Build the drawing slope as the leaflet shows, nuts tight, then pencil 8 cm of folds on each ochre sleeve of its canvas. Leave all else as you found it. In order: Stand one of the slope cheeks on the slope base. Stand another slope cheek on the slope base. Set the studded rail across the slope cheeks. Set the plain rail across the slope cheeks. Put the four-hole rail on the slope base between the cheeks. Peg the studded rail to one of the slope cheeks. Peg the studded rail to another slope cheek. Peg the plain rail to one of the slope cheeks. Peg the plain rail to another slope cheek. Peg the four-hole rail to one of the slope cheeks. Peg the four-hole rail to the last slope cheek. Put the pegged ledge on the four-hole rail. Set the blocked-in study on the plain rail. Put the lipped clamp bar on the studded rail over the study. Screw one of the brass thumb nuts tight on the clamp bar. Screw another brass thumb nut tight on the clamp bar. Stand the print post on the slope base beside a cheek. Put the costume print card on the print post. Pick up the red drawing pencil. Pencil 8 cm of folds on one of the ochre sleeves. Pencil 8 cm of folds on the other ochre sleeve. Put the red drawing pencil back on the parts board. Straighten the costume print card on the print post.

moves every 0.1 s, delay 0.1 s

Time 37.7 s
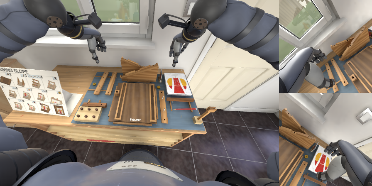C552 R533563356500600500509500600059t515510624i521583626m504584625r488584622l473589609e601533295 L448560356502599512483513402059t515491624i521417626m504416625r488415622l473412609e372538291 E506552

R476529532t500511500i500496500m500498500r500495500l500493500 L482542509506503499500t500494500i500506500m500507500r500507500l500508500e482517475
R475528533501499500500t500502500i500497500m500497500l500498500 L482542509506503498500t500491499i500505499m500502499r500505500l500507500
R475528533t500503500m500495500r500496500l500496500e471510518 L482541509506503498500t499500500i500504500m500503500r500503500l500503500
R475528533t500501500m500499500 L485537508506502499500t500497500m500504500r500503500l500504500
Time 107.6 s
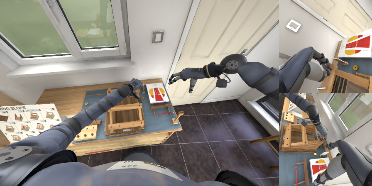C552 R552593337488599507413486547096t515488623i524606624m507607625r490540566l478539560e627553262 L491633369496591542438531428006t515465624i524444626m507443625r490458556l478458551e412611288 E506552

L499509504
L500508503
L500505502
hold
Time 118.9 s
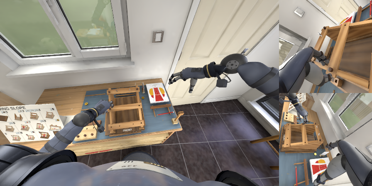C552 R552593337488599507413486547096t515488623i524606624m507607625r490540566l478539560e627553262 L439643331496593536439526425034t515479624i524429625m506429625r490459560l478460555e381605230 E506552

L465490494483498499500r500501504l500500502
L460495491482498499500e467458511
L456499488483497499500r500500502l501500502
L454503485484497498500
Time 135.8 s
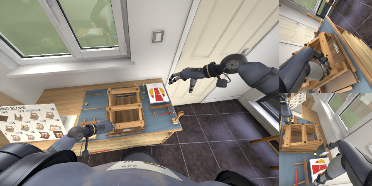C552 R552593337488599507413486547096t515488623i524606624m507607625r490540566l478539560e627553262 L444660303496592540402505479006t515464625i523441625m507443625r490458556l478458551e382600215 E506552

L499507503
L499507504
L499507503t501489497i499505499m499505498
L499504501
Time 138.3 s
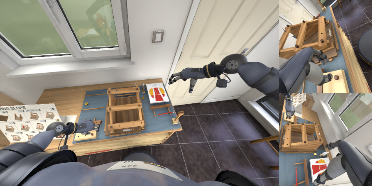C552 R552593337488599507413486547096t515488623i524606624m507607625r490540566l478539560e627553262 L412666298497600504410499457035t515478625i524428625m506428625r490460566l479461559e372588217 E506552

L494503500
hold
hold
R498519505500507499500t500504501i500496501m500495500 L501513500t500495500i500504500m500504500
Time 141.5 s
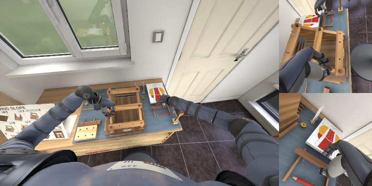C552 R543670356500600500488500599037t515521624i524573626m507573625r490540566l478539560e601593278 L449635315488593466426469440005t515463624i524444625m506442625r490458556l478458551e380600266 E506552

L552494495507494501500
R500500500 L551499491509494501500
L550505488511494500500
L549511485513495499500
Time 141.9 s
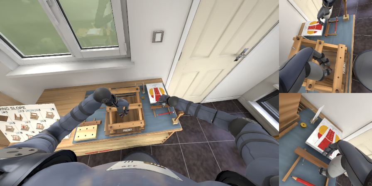C552 R543670356500600500488500599037t515521624i524573626m507573625r490540566l478539560e601593278 L474633313488597477434475429005t515463624i524444625m506442625r490457555l478458551e400613275 E506552

L546518484514496498500
L541526486516497497500
L534532490518498496500
L522535497517499496500
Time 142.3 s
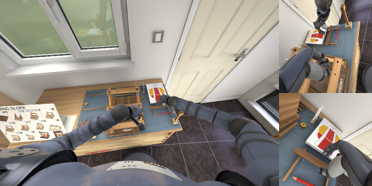C552 R543670356500600500488500599037t515521624i524573626m507573625r490540566l478539560e600593279 L494642308493600498438494422005t516463624i524444625m506442625r490457556l478458551e410621267 E506552

L511534503515499496500
L502522503509500497500
L499509501
L499502501501500500500
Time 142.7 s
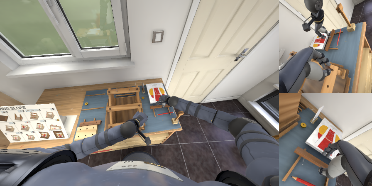C552 R543670356500600500488500599037t515521624i524573626m507573625r490540566l478539560e601593279 L499653309498599515439511421005t516463624i524444625m506442625r490457556l478458551e409622260 E506552

Lt501490497i498506498
hold
hold
hold
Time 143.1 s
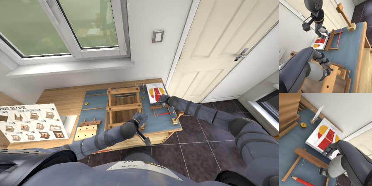C552 R543670356500600500488500599037t515521624i524573626m507573625r490540566l478539560e600593279 L499653309497599516439511421005t516464624i524444625m506443625r490457556l478458551e409622260 E506552

L498500500
R499499500
hold
L500500500
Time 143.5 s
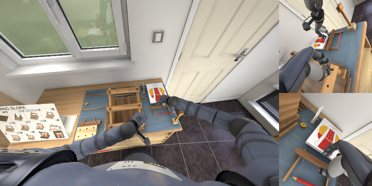C552 R543670356500600500488500599037t515521624i524573626m507573625r490540566l478539560e601593279 L499653309497599516439511421005t516464624i524444625m506443625r490457556l478458551e409622259 E506552

hold
hold
L500508504500500498500
L499514506500501496500
L498513505
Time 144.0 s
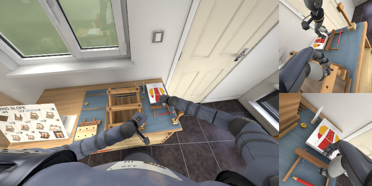C552 R543670356500600500488500599037t515521624i524573626m507573625r490540566l478539560e600593279 L499656310500599516439512422005t516464624i524444625m506443625r490457556l478458551e407622259 E506552

L499508504
L500503504
L500500505501500500500
L500501500508500501500
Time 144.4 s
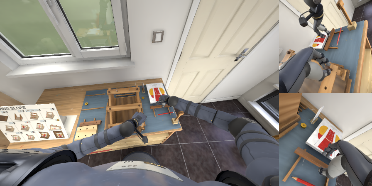C552 R543670356500600500488500599037t515521624i524573626m507573625r490540566l478539560e600593279 L498658312501599516439513422005t516464624i524444625m506443625r490457556l478458551e407622259 E506552

L501503494515500502500
R500500500 L501505491518500502500t499490496
L501506492517500502500
L501504494511500502500
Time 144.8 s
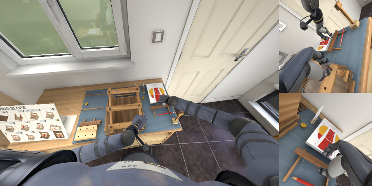C552 R543670356500600500488500599037t515521624i524573626m507573625r490540566l478539560e601593279 L498660311498593536438528426005t515464624i524444625m506443625r490457556l478458551e407623252 E506552

L501502498
hold
hold
hold
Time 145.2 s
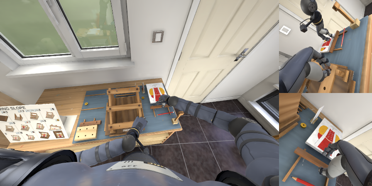C552 R543670356500600500488500599037t515521624i524573626m507573625r490540566l478539560e600593279 L499660310497591542438531428005t515464624i524444625m506443625r490457556l478458551e407623248 E506552

hold
hold
hold
L500499499
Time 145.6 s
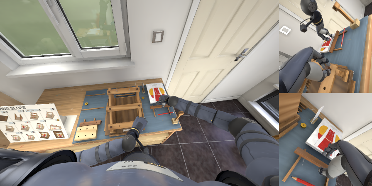C552 R543670356500600500488500599037t515521624i524573626m507573625r490540566l478539560e600593279 L499660310497591542438531428005t515464624i524444625m506443625r490457556l478458551e407623248 E506552

hold
hold
L500500500
L500502501
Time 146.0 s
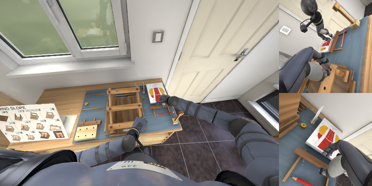C552 R543670356500600500488500599037t515521624i524573626m507573625r490540566l478539560e600593279 L499660310497591542438531428005t515464624i524444625m506443625r490457556l478458551e407623248 E506552

L500506503
L500508504
L500509504
L500507503
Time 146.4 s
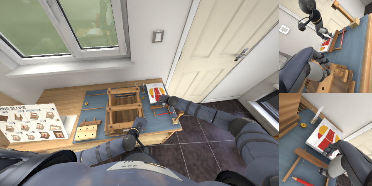C552 R543670356500600500488500599037t515521624i524573626m507573625r490540566l478539560e600593279 L499663311497591542438531428005t515464624i524444625m506443625r490457556l478458551e408624248 E506552

hold
Lt501489497i499506497m501505498
hold
hold
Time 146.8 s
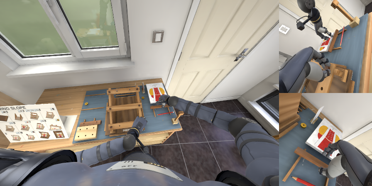C552 R543670356500600500488500599037t515521624i524573626m507573625r490540566l478539560e600593279 L499664312497591542438532428005t515465624i524445625m506443625r490457556l478458551e408624249 E506552

R500513500t500509500i500490500m500492500 Lt501494499i499503499m500503499
R500525500t500512500i500487500m500488500 L500501500t499500500i500500501m499500500
R500523500t500512500i500486500m500488500 Lt500502500i500498501m499499500
R500513501t500504500i500493500m500495500 L500501500t500503500i500497500m499497500
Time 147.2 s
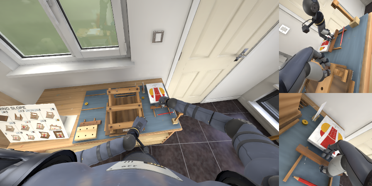C552 R543677356500600500487500599016t515531625i524562626m507563625r490540566l478539560e597596278 L499663312497591542438532428007t514466624i524444626m506442625r490457556l478458551e408624249 E506552

R501506500t500504500i500496499m500495500 L500500499t500504500i500496500m500496500
Rt501507498i499495498m499497499r500500499l500500499 L500497498t500509500i500490500m500492500r500501502l500501501
Rt502519493i498490496m499492496r500500497l501500497 L500489495r500504504l501502505e497498502
Rt503529487i497485494m499488493 L498481494499499500500t501504500r500501505l500501504
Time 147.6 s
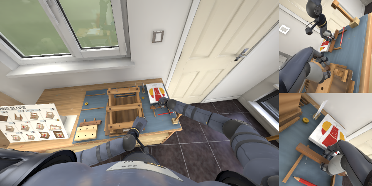C552 R543679356500600500488500599011t515533624i524559626m506560625r490540565l478539559e597597278 L499662310497591542438531428023t514473624i524435625m506435625r490458557l478459552e407623249 E506552

Rt503525490i498487495m499489495r500500497l501501497 L487478506496495499500r500501503l501502504
Ri498486495m499488495r500500497l501500497 L473478519493490498500m501499500r500499505l501501504
R499497500r500500497l501500498 L462478527492488497500l501501504
R499493501t503523491m500489495r500500497l500500498 L458479528492488497500
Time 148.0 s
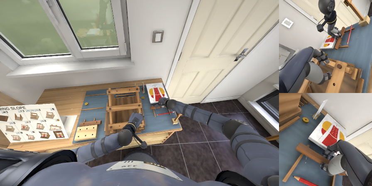C552 R543679356500600500488500599010t515534624i524559626m506559625r490540561l479539555e597597278 L488652317495594533449526418025t515474624i524433626m506433625r490459563l479461558e402621252 E506552

R500487501t503522491i497487495m500490495r500500497l500500498 L456480527493488497500r500500502e476485515
R499482498t502520493i498488496l500500498 L455481526494489498500l500500501
R495475490499500500500t502519493i498489496m500491496r500501497l500501498 L454482524495490498500r500501501
R488468480 L453483522496491498500r500501501
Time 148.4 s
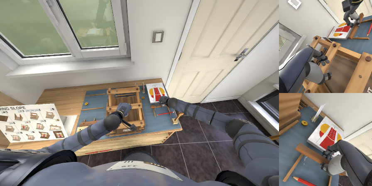C552 R542671354500600500488500599010t515533624i524558626m506559625r490540558l479540553e600594277 L469644328494597523464520409025t515474624i524433626m507433625r490459565l479461559e391613257 E506552

R482466472499500500500t502518493m499492496l500501499e512491496 L452484521498492498500
R477468467t502517494i498490496r499501499l500501499e508493497 L451484520499492498500
R473470466e503497499 L450483518499493498500
R471472466t502519494r500501499l500501499 L451482518500493497500
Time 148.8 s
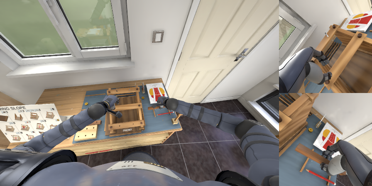C552 R533657341500600500488500599011t515533624i524558625m506559625r490541557l478541551e604592276 L447637337495598520475518405025t515474624i524433626m507433625r490460566l479461560e377600257 E506552

R466475469t503520493i498489496m500491496r500502499 L451481517501493497500
R461478472500500500500t503521492 L451480515502493497500e471455493
R456485474501500500500 L451479515503493496500
R454493475502499500500 L452480514503493496500
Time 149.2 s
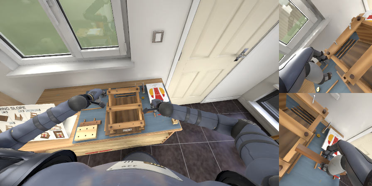C552 R519648330500600500488500599010t515533624i525558625m507559625r490543556l478542551e600594278 L428629343498598521485521403025t515474624i524433626m507433625r490460566l479461560e367586255 E506552

R453499474503499500500e464519510 L456483512503493496500
R453502475503500501500e461519508 L464486510503495497500
R454505474504500501500e459521504 L480491506502497498500
R454507474505500501500e457521500 L494497502
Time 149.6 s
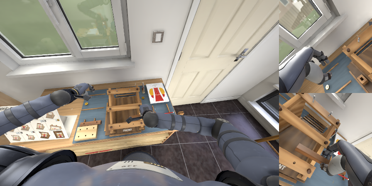C552 R496648318499600506487494599010t515533624i525558625m507559625r490543556l478542551e580605282 L411622349502597526495526403025t515474624i524433626m507433625r490460566l479461560e359563252 E506552

R455509474506500501500e456520497
R456511475507500501500e457518494
R460512479507500501500e461515492
R467512483506499501500e469512491
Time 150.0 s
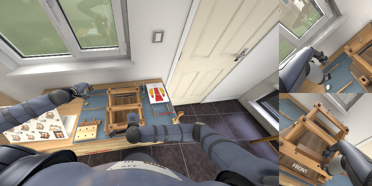C552 R478652308498599514487486598010t515533624i525558625m507559625r490543556l478542551e566611281 L411622349502597526496526403025t515474624i524433626m507433625r490460566l479461560e359563252 E506552

R482508490504499501500e483507494
Rt503520493i497489496e495502498
hold
hold
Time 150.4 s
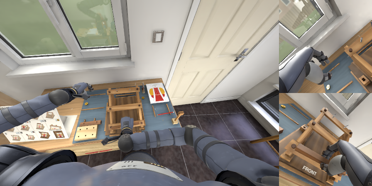C552 R471654305497598519487481597010t515533624i524558625m507559625r490543556l478542551e557614278 L411622349502597526496526403025t515474624i524433626m507433625r490460566l479461560e358563252 E506552

hold
hold
R500507504500502501500
R500514508501504502500
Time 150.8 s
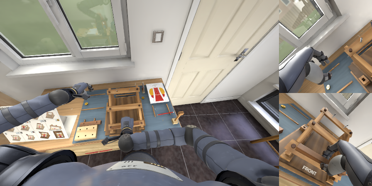C552 R471655306497598519487481597010t515533624i524558625m507559625r490543556l478542551e558614278 L411622349502597526496526403025t515474624i524433626m507433625r490460566l479461560e359563252 E506552

R500513507
R500508504
R499503504
R499500504501500500500
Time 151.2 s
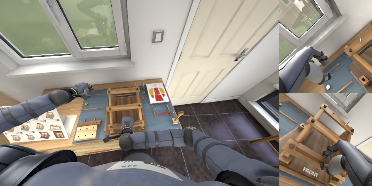C552 R471660308496598520491480598010t515533624i524558625m507559625r490543556l478542551e557615277 L411622349502597526496526403025t515474624i524433626m507433625r490460566l479461560e358563252 E506552

R500500500507500501500
R501502496513500502500e500502496
R502504494515500502500e500503495
R501506494515500502500e499505493
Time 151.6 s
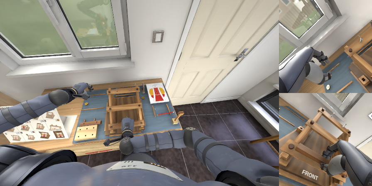C552 R471660308494594532491467594010t515533624i524558625m507559625r490543556l478542551e557616276 L411622349502597526496526403025t515474624i524433626m507433625r490460566l479461560e359564252 E506552

R500506496509500501500
R500505500
hold
hold
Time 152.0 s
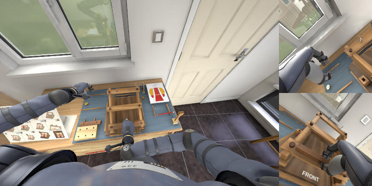C552 R471662308493590542492457590010t515533624i524558625m507559625r490543556l478542551e557617274 L411622349502597526496526403025t515474624i524433626m507433625r490460566l479461560e359563252 E506552

hold
R500501500
hold
Lt504498500i500495500m500499500
Lt527487498i501481501m500487504r500501505l500500501
Lt546467486i502452493m500460503r498491535l500500514
Lt546449469i503434476m499432489r494449554l493478540
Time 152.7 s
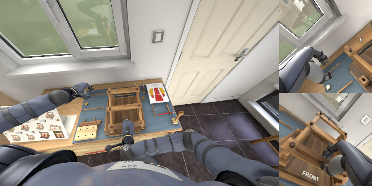C552 R471662308493590542492457590010t515533624i524558625m507559625r490543556l478542551e557617274 L411622349502597526496526403029t531468624i525421627m507425628r490461569l479461560e358563252 E506552

Lt522441457i501448474m498436480r493405532l481435536
Lt495451461i500474481m498456475r495411501l479423514
Lt491473477r498444478l486442490
Lt494492494i500501500m499494494l498481491
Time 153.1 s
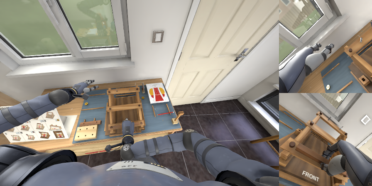C552 R471662308493590542492457590010t515533624i524558625m507559625r490543556l478542551e557617274 L411622349502597526496526403031t564403578i526361602m505352608r483369609l460394599e358563252 E506552

Lt499505507i501507507m499518512r500503502l501496497
Lt492512515i502517514m500575519r503553520l503522511
Lt482517517i502522516m501606483r506596496l512562504
Lt474518512i502516510m501585448r507590455l517576472
